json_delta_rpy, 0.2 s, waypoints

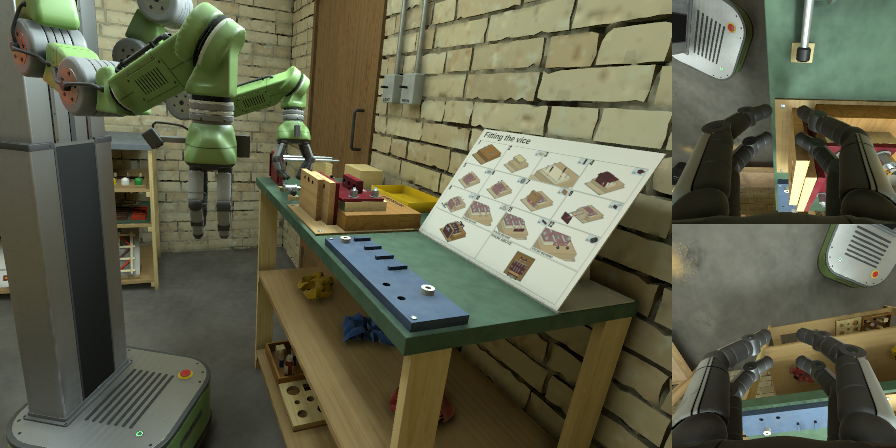R 468 -385 960, 0 0 -100, -35 94 1, 27, tips 18 -22 147, 18 22 147, -18 22 147, -18 -22 147. L 457 186 940, 10 -18 -98, 88 48 0, 27, tips 18 22 146, 18 -21 147, -18 -21 146, -18 22 147. Base. Camera 717 -942 1153, -11 95 -29, 99 13 8

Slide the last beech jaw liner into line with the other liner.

{"right": {"position": {"x": -0.1, "y": -0.4, "z": -0.1}, "rotation": {"roll": -0.2, "pitch": -0.1, "yaw": 0.3}, "index": {"index_x": 0.0, "index_y": 0.1, "index_z": -0.1}, "middle": {"middle_x": 0.0, "middle_y": 0.5, "middle_z": 0.0}, "ring": {"ring_x": 0.0, "ring_y": -0.1, "ring_z": 0.1}}, "left": {"position": {"x": 16.9, "y": -29.6, "z": -0.3}, "rotation": {"roll": 0.3, "pitch": 0.1, "yaw": -0.3}, "grip": 0.22, "thumb": {"thumb_x": 0.0, "thumb_y": 0.6, "thumb_z": 0.0}, "middle": {"middle_x": 0.0, "middle_y": -0.4, "middle_z": 0.0}, "ring": {"ring_x": 0.0, "ring_y": 0.4, "ring_z": 0.0}}, "base": {"forward": 0.0, "left": 0.1, "turn_left": 0.0}}
